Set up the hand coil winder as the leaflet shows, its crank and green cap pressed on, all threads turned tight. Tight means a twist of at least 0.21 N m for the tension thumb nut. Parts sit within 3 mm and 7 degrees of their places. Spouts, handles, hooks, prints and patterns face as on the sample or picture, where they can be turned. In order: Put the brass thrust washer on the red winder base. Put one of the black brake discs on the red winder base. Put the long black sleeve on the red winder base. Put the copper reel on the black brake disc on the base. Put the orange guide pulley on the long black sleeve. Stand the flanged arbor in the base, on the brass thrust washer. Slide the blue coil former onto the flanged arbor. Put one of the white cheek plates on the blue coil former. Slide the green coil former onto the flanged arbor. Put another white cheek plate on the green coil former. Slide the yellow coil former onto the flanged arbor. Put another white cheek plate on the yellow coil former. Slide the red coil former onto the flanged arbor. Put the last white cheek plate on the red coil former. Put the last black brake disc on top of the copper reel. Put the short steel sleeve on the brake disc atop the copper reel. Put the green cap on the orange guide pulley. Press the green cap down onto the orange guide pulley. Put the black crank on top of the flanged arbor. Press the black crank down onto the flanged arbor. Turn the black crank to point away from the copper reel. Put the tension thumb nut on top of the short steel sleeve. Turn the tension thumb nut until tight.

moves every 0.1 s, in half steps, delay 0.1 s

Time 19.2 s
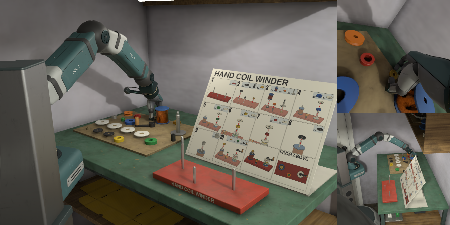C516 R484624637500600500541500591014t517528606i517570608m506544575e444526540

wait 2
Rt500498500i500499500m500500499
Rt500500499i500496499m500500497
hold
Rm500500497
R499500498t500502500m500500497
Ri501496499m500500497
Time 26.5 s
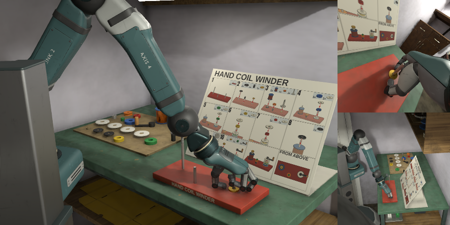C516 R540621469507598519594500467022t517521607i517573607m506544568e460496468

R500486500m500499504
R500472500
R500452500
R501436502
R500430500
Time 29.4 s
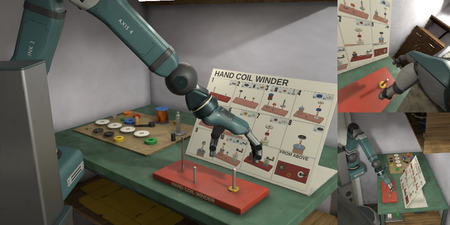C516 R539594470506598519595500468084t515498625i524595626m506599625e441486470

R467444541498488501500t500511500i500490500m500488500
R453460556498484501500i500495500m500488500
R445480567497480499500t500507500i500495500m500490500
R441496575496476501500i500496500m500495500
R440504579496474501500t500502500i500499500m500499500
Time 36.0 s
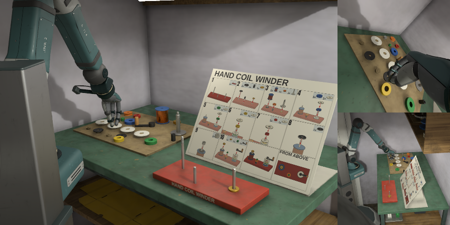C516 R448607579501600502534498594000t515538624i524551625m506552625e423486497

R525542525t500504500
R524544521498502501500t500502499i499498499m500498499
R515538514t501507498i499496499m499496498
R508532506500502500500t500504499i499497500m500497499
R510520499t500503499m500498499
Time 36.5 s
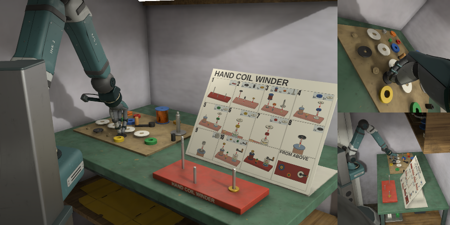C516 R453617584500600500536500593000t515541624i524550625m506550625e428492509

R518512492500504500500
R524512490498506501500t501507497i499497498m499497498
R525512487498506501500t500506498
R524512483500506500500i499498499
R523510480500506500500m500497499
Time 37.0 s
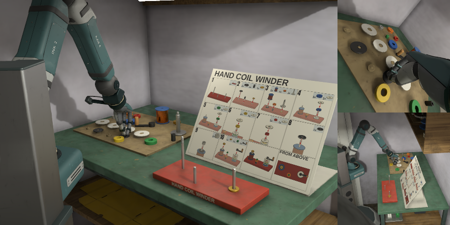C516 R458618583500600500540500592000t515542623i524549625m506550625e430493510

R517510475498506501500
R514510472498506501500
R513510468
R513510470498504501500
R513510470498506501500
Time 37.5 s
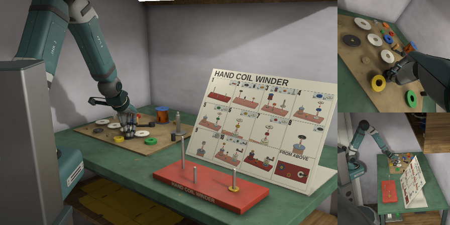C516 R462618578500600501545499589000t515542624i523550625m506550625e431492507

R513510470498506501500
R511510471498504501500
R514510472498504501500
R516510471498506501500
R516510471500506500500
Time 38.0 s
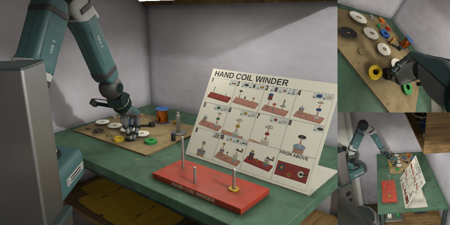C516 R465618571500600500549500587000t515543623i524550625m506550625e432490504

R514510474500506500500
R515510476498506501500
R511498482
R504480488
R503466497t501500500i500501500m500502500
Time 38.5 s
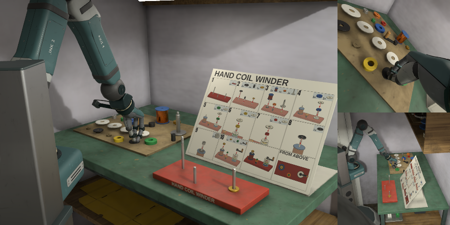C516 R468618565500600500554500584000t515543624i524551626m506550625e432489501

R499464498t500487501i501515502m501515501
R500478500t500475501i501524501m501525501
Rt500474501i501524500m500526500
Rt500482500i499517499
R500500500
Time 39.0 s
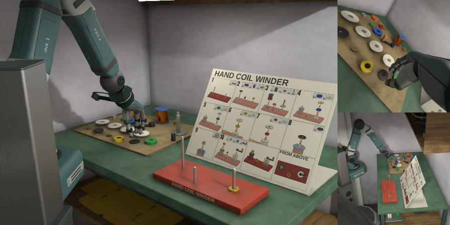C516 R469612565500600500554500584034t515522625i525571627m507572626e429487496

Ri499504499
hold
hold
R495490504
R489478510500496500500
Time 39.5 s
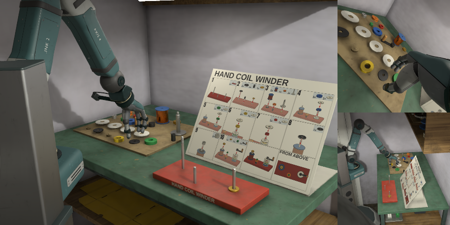C516 R469611565500600500554500584051t515514625i524580625m506580625e429487496

R467474528502488499500
R442480547502480499500
R426492561500476500500
R420502569500474500500
R414508571503474501500
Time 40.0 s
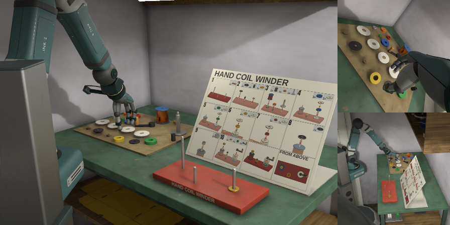C516 R458606574501600500542499591051t515514625i524580625m506580625e425486495

R412510572503476501500
R416512569503478501500
R419514566503480501500
R435514552500484500500
R457514534500490500500
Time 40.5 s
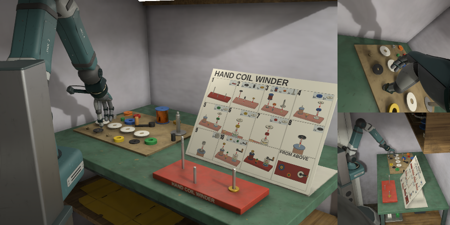C516 R436609593501600501521499598051t515514625i524580625m506580625e421490507

R476510517503496501500
R489504506
hold
hold
hold
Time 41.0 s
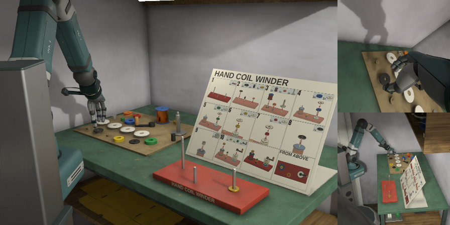C516 R430611597500600502516498599051t515514625i524580625m506580625e420492511

R500516500
R499532498t500506500i500495500m500495500
R500536500499498498500
R500530500t500506500i500495500m500495500
R500518500500500500500t500505500i500495500m500495500
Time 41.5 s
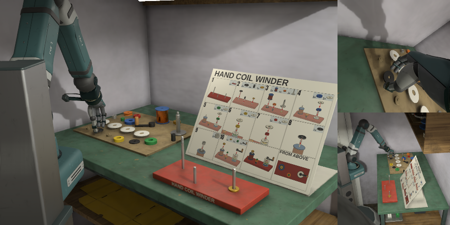C516 R430618597501600502515498599042t515518625i524576625m506575625e421494515

Rt500504500i500495500m500495500
Rt500505500i500495500m500495500
Rt500502500i500495500m500495500
Rt500502499i501500500m500499500
Rt500508498i500498499m500498499
Rt501514497i499496499m500496498
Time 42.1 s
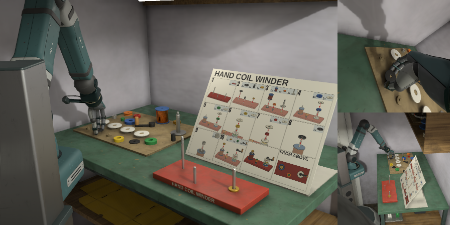C516 R430619597500600501516498599035t515520625i524570626m506569626e421495517

Rt501517497i499493499m500494498
Rt501514497i499494499
Rt501512498m500495499
R500498500t501514497m500494498
R500484500i499493498
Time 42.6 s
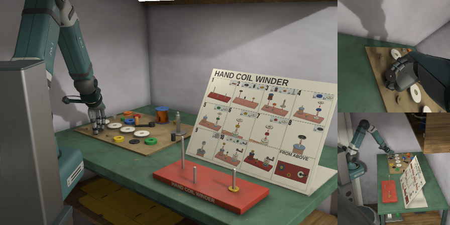C516 R430619597500600501516498599033t515522624i524570625m507569625e421495517

R502468499t501510498i499495499m500496498
R511456488500504500500
R523452473500506500500
R541454452500512500500
R559460431500518500500
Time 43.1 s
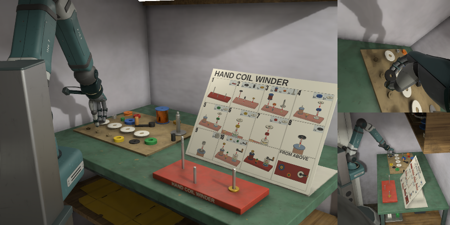C516 R434609593501600502519498598033t515522624i523571625m507570625e421491509

R567468423500520500500
R570474419498522501500t501512498i500494499m499495499
R574478418497524499500t501514497i500493498m499494498
R574478418499524498500
R573478416499526498500
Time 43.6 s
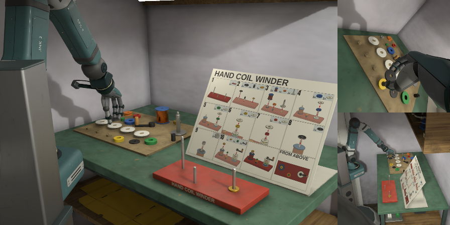C516 R451601572500600502539498592032t515523624i524571625m506570625e421484490

R575478416498528501500
R577478415498530501500
R575478416497530499500
R575478416499530498500
R577478415499532498500
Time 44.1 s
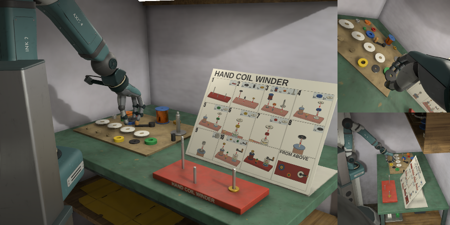C516 R472594548501600502564498577032t515523624i524570625m506569625e415482472

R576476413497532499500
R576476413497532499500
R576476413497534499500
R576478413497534499500
R576478411497532499500
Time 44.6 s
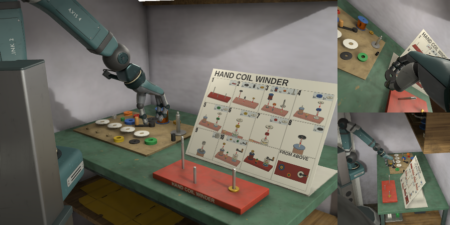C516 R489588528501600501583498556032t515523624i524570625m506569625e409482468

R574478412497532499500
R572480414499530498500
R566486421499526498500
R549494439497520499500
R533500459498512501500
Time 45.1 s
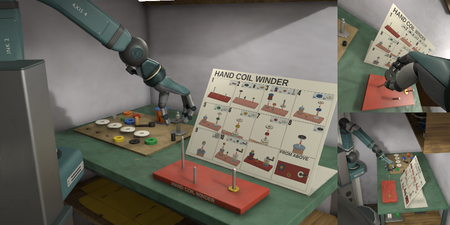C516 R506584507501600501595498532032t515523624i524570625m506569625e410482470

R518502477t501512498i498494499m501495499
R507502489499502498500t501509498i499495499m501496499
hold
hold
hold
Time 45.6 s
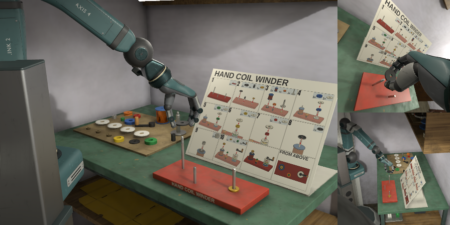C516 R509584503502600500596498528033t515522624i524571625m507570625e412482471

hold
R500516500
R500534500
R500542500
R499538498
R497526499
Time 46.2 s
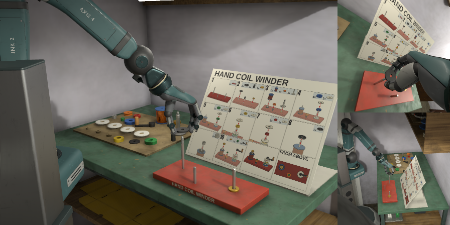C516 R509590503502600500596498528033t515522624i524571625m507570625e416482472

R498516501
R500508500
hold
hold
hold
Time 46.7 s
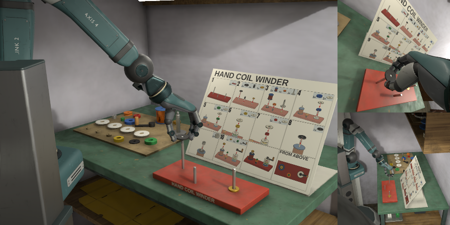C516 R509594503502600500596498528033t515522624i524571625m507570625e419482473

R500518500
R500536500
R501548502
R500554500
R500556500
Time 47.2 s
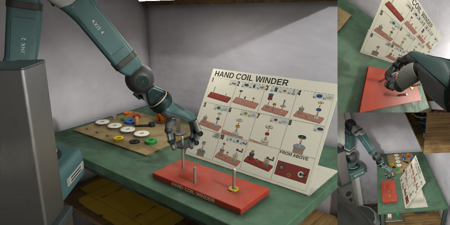C516 R509602503502600500596498528033t515522624i524571625m507570625e425483475

R500554500
R500546500
R500536500t501507499i499496499m500497499
R500520500t500503500i500499500m500499500
Rt500499500i500501500m500501500
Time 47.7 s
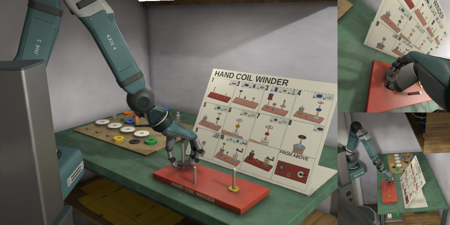C516 R509615503502600500596498528033t515522624i524571625m507570625e439486479

Rt500497500i500503500m500503500
Rt500495500i500505500m500505500
Rt500494500i500507500m500508500
Rt500496500i500505500
hold
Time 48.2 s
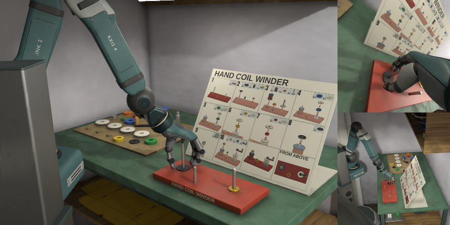C516 R509615503502600500596498528046t515516624i524577625m507577625e440486479

hold
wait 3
R500484500
R500464500
R498438501
R498418501
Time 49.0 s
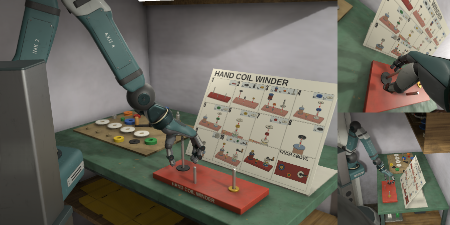C516 R509611503502600500596498528049t515515624i524578625m507579625e436485478

R500412500
R501416502
R499436511501498502500
R500458525501494502500t500507500i500494500m499494500
R498482551500486500500i500489500m499489500
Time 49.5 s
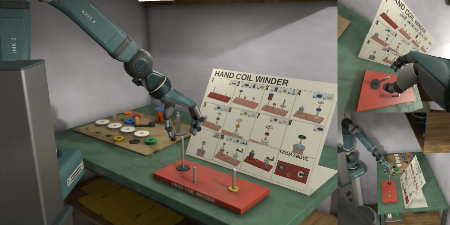C516 R509590504502600501596498529049t515515624i524578625m507579625e416482472

R494500576500478500500
R491516592500476500500t500504500i500496500m500495500
R492524600501476502500t500504500i500498500m500498500
R491530604501476502500t500504500
R489530605500476500500m500498500
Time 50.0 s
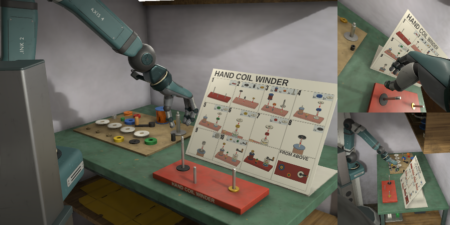C516 R508590524501600500589499546031t515523624i524568625m506569625e422482476

R487530606500476500500t500501500i500501500m501500500
R487530606502478499500t500501500i500500501
R487534606502480499500
R488536603503482501500
R489540592501484502500i500500499m499500500
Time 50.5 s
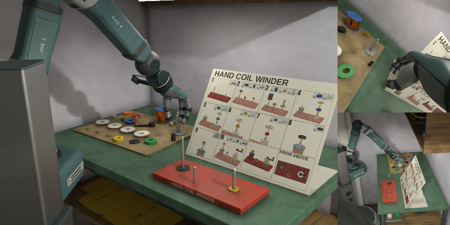C516 R505598551501600499577500564027t515526624i524568626m507568625e435486489

R490544577500488500500
R492540551502492499500
R494532527502496499500
R498518511
hold
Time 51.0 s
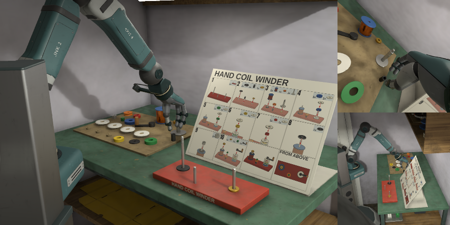C516 R504609568500600500570500571027t515526624i524568625m506568625e443493501

hold
hold
R496516499
R493532498t500505500i500496500m500495500
R496536499
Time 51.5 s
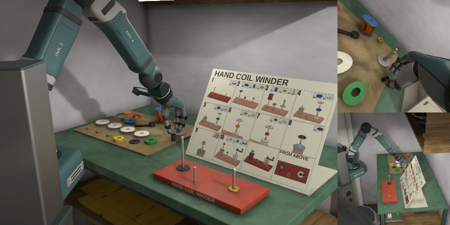C516 R503612568500600500570500572027t515526624i524568625m506568625e444494502

R498530501t500505500m500495500
R498516501t500504500i500496500m500495500
Rt500504500m500495500
Rt500504500i500496500m500495500
Rt500505500i500496500m500495500
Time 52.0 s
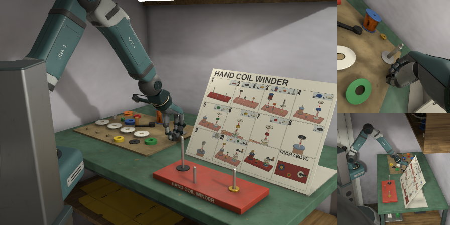C516 R502617568500600500570500572013t516533625i524562625m506560625e446496505

Rt499500500i500496500m501500500
Ri500496500
Rt500504499i499500500m500497499
Rt501512497i499499499m499494498
Rt502515495i499497498m499493497
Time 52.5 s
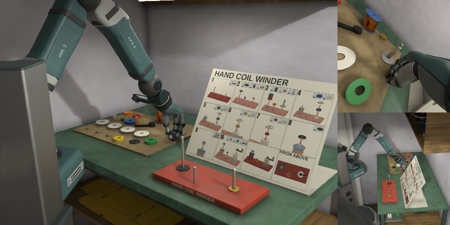C516 R502617568500600500570500572010t515534625i524559625m507558626e446496505

Rt501513496
R500498500i499495498m500493497
R500484500t500510497
R501464497i499495499
R505442490
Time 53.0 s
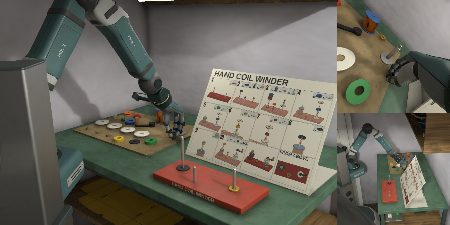C516 R502614568500600500570500572007t516536624i524559625m506558626e446495504

R509428478500504500500
R518440460500510500500
R526458440500514500500
R531466422500518500500
R534466406500520500500t500511496i499495498
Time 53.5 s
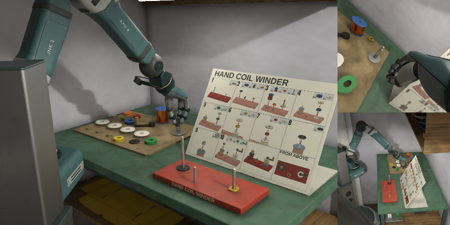C516 R507600558500600500576500566007t516536624i524559625m506558626e439489494

R531468397498522501500
R527468394498524501500t500513496i499494498m499492497
R523468393500524500500t500515495m499491496
R518468391498524501500i499494498
R515468389498524501500
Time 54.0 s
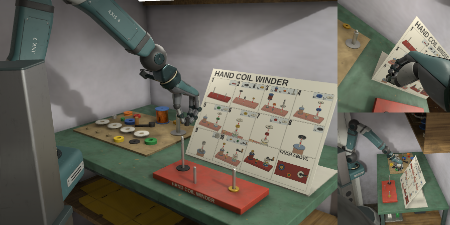C516 R513590531500600501588500547007t516536624i524559625m506558626e430484481

R515468387498526501500
R510468387498526501500
R508470387498526501500
R506470388500528500500
R506474392499528498500
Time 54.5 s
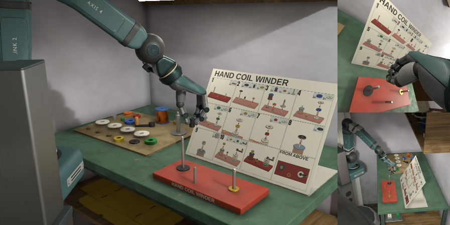C516 R516582502500600500597500524007t516536624i524558625m506558626e418482473

R502490406498524501500
R502512423498518501500
R502542444498514501500
R502564461498508501500
R501562478t499512496m500492496
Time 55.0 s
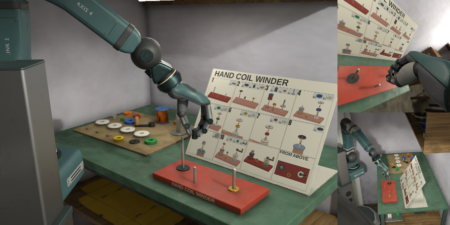C516 R516585482500600501600500506007t516536624i524558625m506558626e414482472

R501544489499502498500t499510497i499496499m500493497
R499522496
R499506498500500500500
Rm500494497
hold
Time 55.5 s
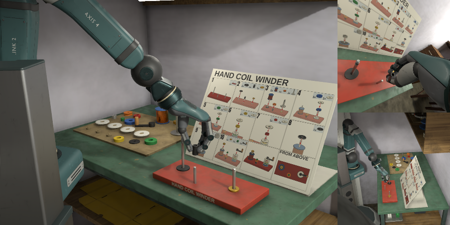C516 R516593480500600500600500505007t516536624i524558625m506558626e422482472

hold
R497520499
R497540499
R500542500
R500536500
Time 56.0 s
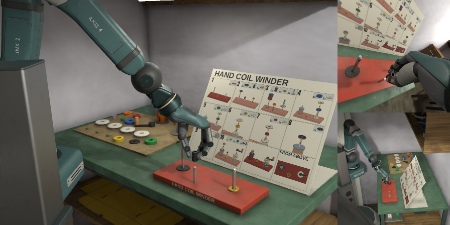C516 R516599480500600500600500505007t516536624i524558625m506558625e425483472

R498530501
R500526500
R500534500
R499544498
R500542500
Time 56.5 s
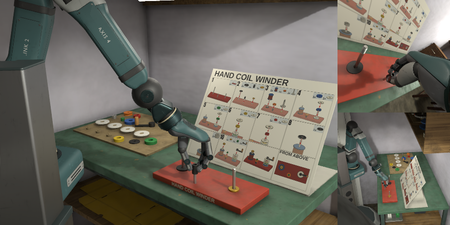C516 R516608480500600500600500505007t516536624i524558625m506558625e434484473

R500532500t499508498i499497499m500495499
R500518500t500503499i500499499m500499499
Rt500499500i500501500m500501500
Rt500497500i500503500m500503500
Rt500495500i500505500m500505500
